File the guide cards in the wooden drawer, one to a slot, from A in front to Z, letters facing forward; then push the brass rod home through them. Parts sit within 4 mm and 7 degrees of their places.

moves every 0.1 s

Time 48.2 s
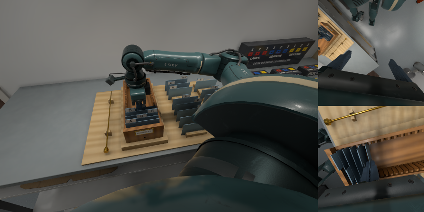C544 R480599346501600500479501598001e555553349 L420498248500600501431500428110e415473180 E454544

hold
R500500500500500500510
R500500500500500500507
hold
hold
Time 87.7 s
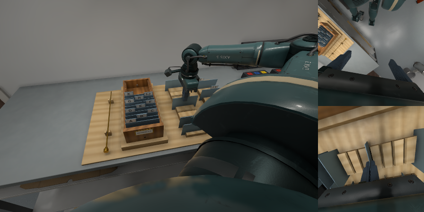C544 R530607372501600499481502598001e590536331 L420498248500600501431500428110e415473180 E454544

R500497500
R500483500
R500465500
R500453500
R500448500
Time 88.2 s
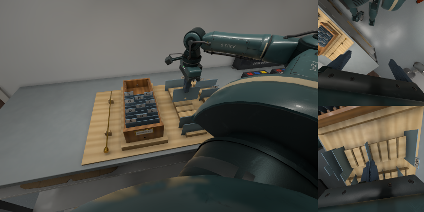C544 R530591372501600499481501598001e591535329 L420498248500600501431500428110e415473180 E454544

R497447500
R491449500500500501500
R476459500499500502500
R461469499499500502500
R451483499499500502500e463511530
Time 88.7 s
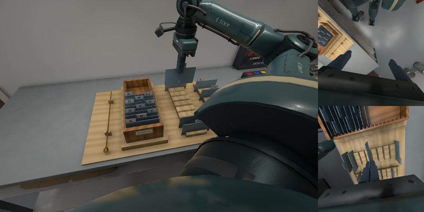C544 R517569371498600498481501598001e583538337 L420498248499600501431500428110e415473180 E454544

R446493500499500503500e461508527
R445499500500499503500e459507524
R445501499500499503500e457506521
R445501499500500503500
R447504500500500503500
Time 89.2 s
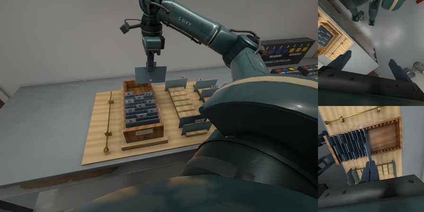C544 R488568371493600497480501598001e560541349 L420498248500600501431500428110e415473180 E454544

R456518500500500503500
R467531500
R483534500500500501500
R495528500
R501517500
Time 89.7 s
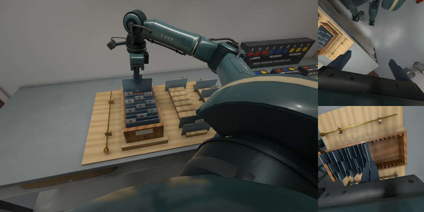C544 R476583371491600497480501598001e550547351 L420498248500600501431500428110e415473180 E454544

hold
hold
hold
R502507500
R504515500
R503517500
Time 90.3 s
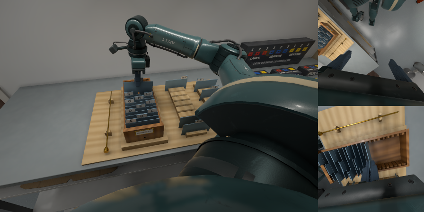C544 R477586371491600497480501598001e552548351 L420498248500600501431500428110e415473180 E454544

R500516500500500499500
R498519500501500496500
R497523499501500494500
R497522499501500493500
R497516500501500495500
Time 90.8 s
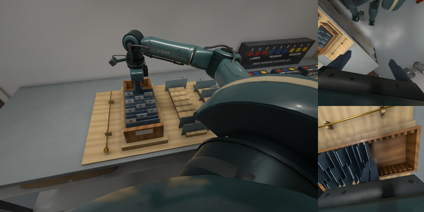C544 R476597371499600499480501598001e549551351 L420498248500600501431500428110e415473180 E454544

R498508499
R500502500500500499500
hold
R500500500
R500500500500500500510
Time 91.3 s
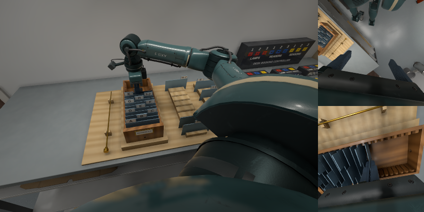C544 R475599371501600499480501598001e547552351 L420498248500600501431500428110e415473180 E454544

R500500500500500500507
R500497500
R500482500
R502467498500500500516
R517466489
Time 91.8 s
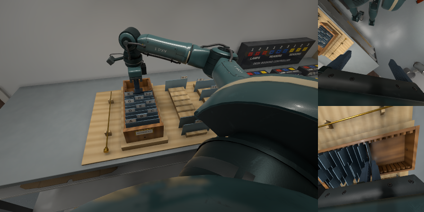C544 R476592370501600499480501598009e547550351 L420498248500600501431500428110e415473180 E454544

R534476481500500500500
R545487476
R548496473
R548500472500500500500
R549501472
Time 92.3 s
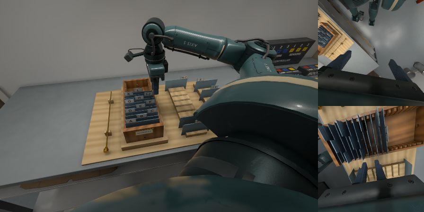C544 R498585358500600500480500598023e571544344 L420498248500600500431500428110e415473180 E454544

R549501473500501500500
R548503473
R547509473e544477458
R543516475
R530522483
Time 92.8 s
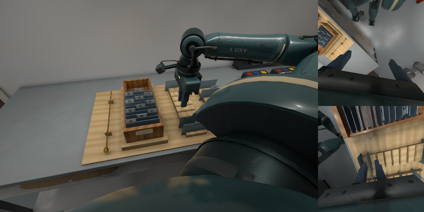C544 R523589344500600500481500598023e596532323 L420498248500600501431500428110e415473180 E454544

R516524491
R506516497
hold
hold
hold
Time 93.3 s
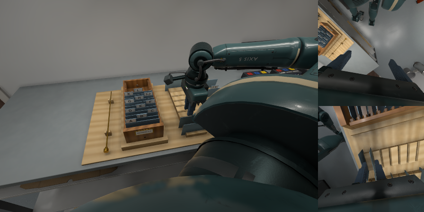C544 R528595341500600500481500598023e599529319 L420498248500600501431500428110e415473180 E454544

R500512502
R500524504
R500528503499500500500
R500525501499500500478
R500516500
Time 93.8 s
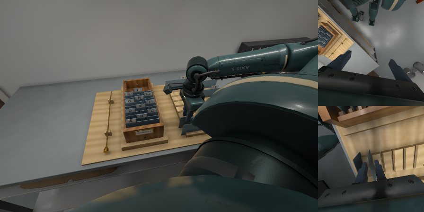C544 R528607342500600499481502598018e597530322 L420498248500600501431500428110e415473180 E454544

R500506500
hold
hold
hold
R500497500
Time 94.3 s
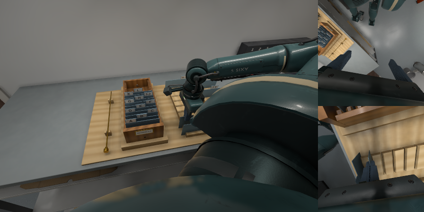C544 R528608342500600499481501598001e597530322 L420498248500600501431500428110e415473180 E454544

R500482500
R500465500
R500453500e507502491
R499447500e504504495
R496446502
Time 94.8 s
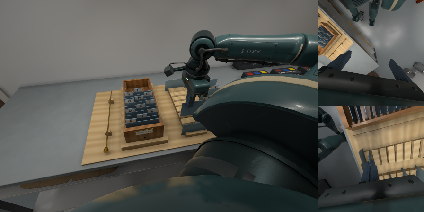C544 R527585342500600499481501598001e599530319 L420498248500600501431500428110e415473180 E454544

R491449505
R478457512500500501500
R465469518499500502500
R455483523499500502500
R451494525499500502500
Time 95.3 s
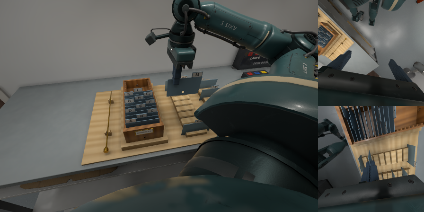C544 R511568351498600498480501598001e585537335 L420498248499600501431500428110e415473180 E454544

R450499525500500502500
R450500526500500503500e450511528
R450501526500500503500
R450501526500500503500e452504518
R450502526500499503500e455497514
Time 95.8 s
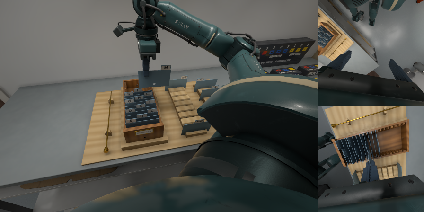C544 R484568365493600497480502598001e558543350 L420498248499600501431500428110e415473180 E454544

R451503526
R458515523501500502500
R468529517
R483534510
R494530504
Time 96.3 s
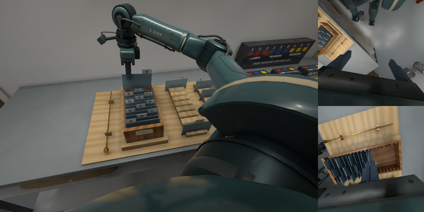C544 R468580373492600497480501598001e541545353 L420498248500600501431500428110e415473180 E454544

R500517501
R500506500
R500501500
hold
R501501500
R503507501
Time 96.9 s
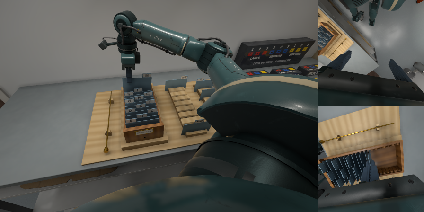C544 R468583373491600497480501598001e542547352 L420498248500600501431500428110e415473180 E454544

R504514501
R502516501
R500516500
R497520499501500497500
R496524499501500493500
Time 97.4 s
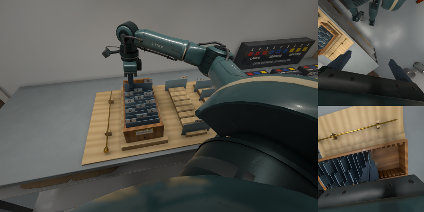C544 R468591374493600498480500598001e543550352 L420498248500600501431500428110e415473180 E454544

R496523499501500493500
R497516499501500495500
R499509500
hold
R500500500
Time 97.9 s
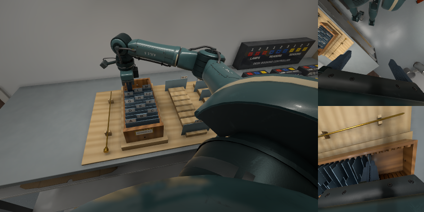C544 R467599373501600499480501598001e538552352 L420498248500600501431500428110e415473180 E454544

hold
R500500500500500500510
R500500500500500500507
R500497500
R500481500
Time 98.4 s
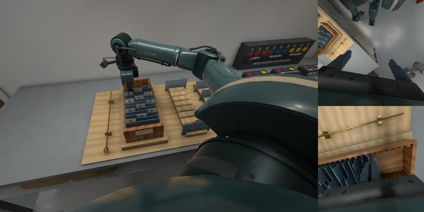C544 R467598373501600499480501598005e538552352 L420498248500600501431500428110e415473180 E454544

R503465499
R520466495
R540477491500500500517
R551488489
R554496489
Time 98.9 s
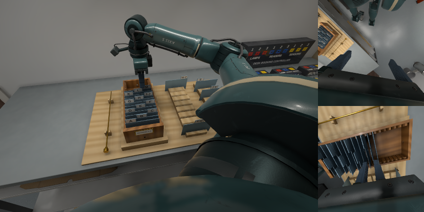C544 R484585369500600500480500598022e552547351 L420498248500600501431500428110e415473180 E454544

R554500488500500499500
R555501488
R554500488
R555500488
R555500488500500500500
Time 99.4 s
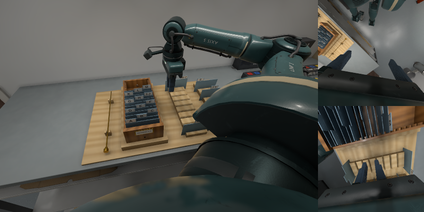C544 R514585363500600500480500598022e581540338 L420498248500600501431500428110e415473180 E454544

R554499488
R554499488
R555500489e534481454
R555500489e529483452
R555500488e526484449
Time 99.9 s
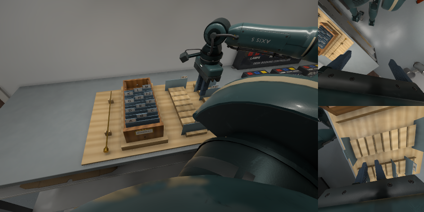C544 R544585357500600500480500598022e602528314 L420497248500600500431500428110e415473180 E454544

R555501488e521487450
R554503489e517491451
R553510489e511492456
R548517490500500499500e508496463
R533522493
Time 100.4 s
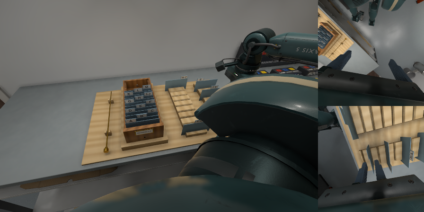C544 R571591351499600500480500598022e610523289 L420498248500600501431500428110e415474180 E454544

R516523497
R506516499
hold
hold
hold
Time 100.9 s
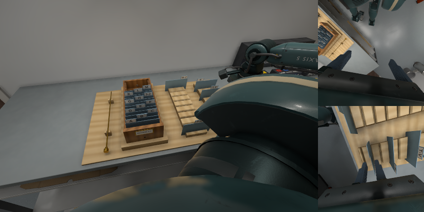C544 R574596350500600500480500598022e611523287 L420498248500600501431500428110e415473180 E454544

R500511502
R500522503499501500500
R500526502
R500524501500500500478e499505508
R500516500e500506504
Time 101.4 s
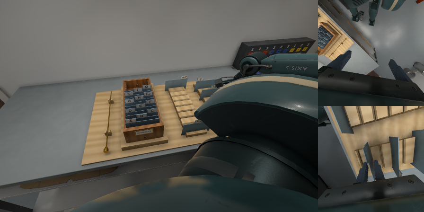C544 R574607351500600499481501598014e610524291 L420498248500600501431500428110e415473180 E454544

R500506500
hold
hold
hold
R500497500
R500482500
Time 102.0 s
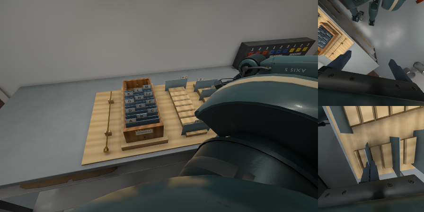C544 R574607351500600499481501598001e610525291 L420498248500600501431500428110e415473180 E454544

R500464500
R500452500e501493488
R499446500e500496492
R496446501e499495497
R490448503e498494505
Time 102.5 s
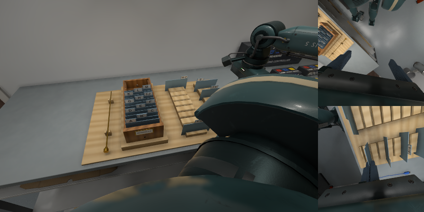C544 R573582351500600499481500598001e610522286 L420498248500600501431500428110e415473180 E454544

R475458506e495495521
R460471511499500500500e492498536
R451484514499500501500e488503545
R447494515499500502500
R446499515
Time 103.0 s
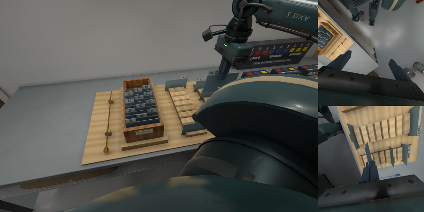C544 R552568357499600498481501598001e605522305 L420498248500600501431500428110e415473180 E454544

R446501515500500502500
R446501515500500503500
R446501515500500503500
R446500515500500502500
R446500515500500502500
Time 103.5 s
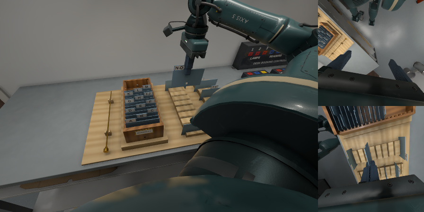C544 R523568365496600498481501598001e588534332 L420497248499600501431500428110e415473180 E454544

R446500515500500503500e452529538
R446500515e449523532
R446501515500499502500e450513526
R446501514499499502500e451505521
R447501515500500502500e455496516
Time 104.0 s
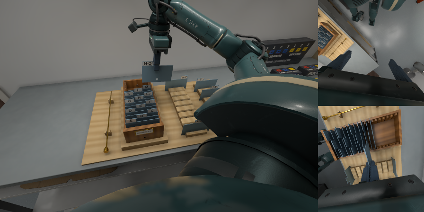C544 R493568373493600497480502598001e561545349 L420498248499600501431500428110e415473180 E454544

R448504515e458492512
R457517512
R468531509
R483536505500499501500
R496529502
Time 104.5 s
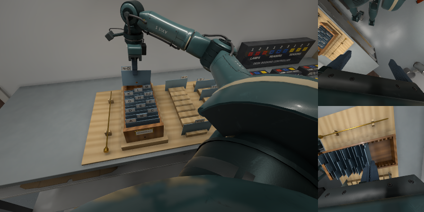C544 R473578379492600497480501598001e545546352 L420498248500600501431500428110e416473180 E454544

R501517501
R501506500
hold
hold
R503508500
